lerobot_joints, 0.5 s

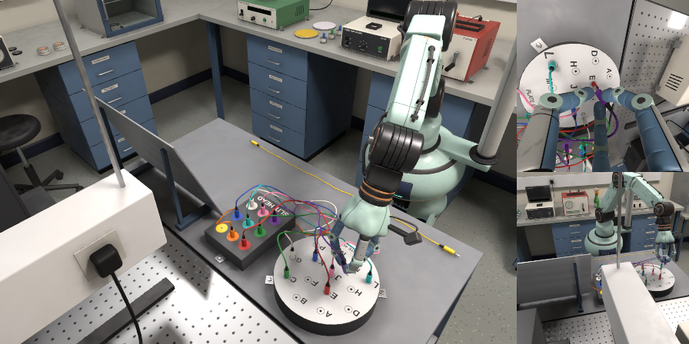R joints -20 25 79 -16 47 51, 608 175 148, 38 -2 -92, 84 -40 36, 14, tips 0 -23 146, 11 0 143, -11 1 143. Torso joints 232. Base. Camera 1043 399 766, -53 -57 -63, -70 71 -4
{"j1.pos": -19.6, "j2.pos": 25.2, "j3.pos": 78.9, "j4.pos": -15.7, "j5.pos": 46.6, "j6.pos": 51.3, "grip.pos": 10, "thumb_x.pos": 0.0, "thumb_y.pos": -22.9, "thumb_z.pos": 146.3, "index_x.pos": 10.8, "index_y.pos": 0.0, "index_z.pos": 143.1, "middle_x.pos": -10.6, "middle_y.pos": 0.8, "middle_z.pos": 143.5, "t1.pos": 231.6, "forward.pos": 0.0, "left.pos": 0.0, "turn_left.pos": 0.0}

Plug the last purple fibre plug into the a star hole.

{"j1.pos": -21.2, "j2.pos": 32.0, "j3.pos": 80.8, "j4.pos": -43.5, "j5.pos": 33.8, "j6.pos": 65.2, "grip.pos": 0, "thumb_x.pos": 0.0, "thumb_y.pos": -22.5, "thumb_z.pos": 146.2, "index_x.pos": -4.2, "index_y.pos": -1.1, "index_z.pos": 136.0, "middle_x.pos": 5.4, "middle_y.pos": -1.4, "middle_z.pos": 135.3, "t1.pos": 231.6, "forward.pos": 0.1, "left.pos": 0.0, "turn_left.pos": 0.0}
